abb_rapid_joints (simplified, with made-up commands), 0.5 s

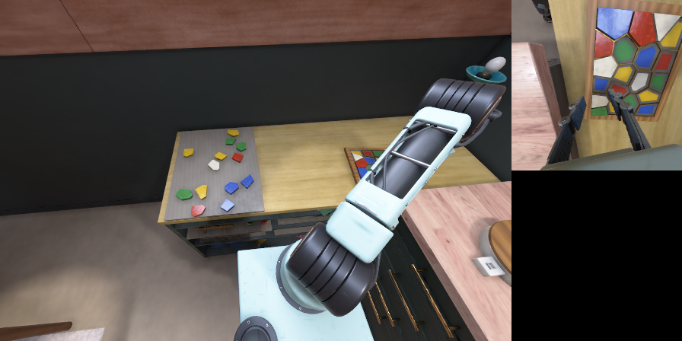R joints 49 60 -16 64 15 52 12, 375 -568 900, 2 -10 -99, 98 21 0, 52. Torso joints 414. Base. Head -6 54. Camera -8 128 1541, 58 -6 -81, -10 -100 0
MoveAbsJ [49.4,60.3,-16.3,64.4,15.2,51.7,12.2], v10, fine, tool0;
g_MoveTo 52.3;
Set_torso [414.4];
Set_base [0.0,0.0,0.0];
Set_head [-5.7,54.4];

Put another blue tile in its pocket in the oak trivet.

MoveAbsJ [39.5,44.0,-14.7,97.4,13.3,36.5,9.4], v300, fine, tool0;
Set_base [0.0,0.1,0.0];
Set_head [-5.8,54.2];
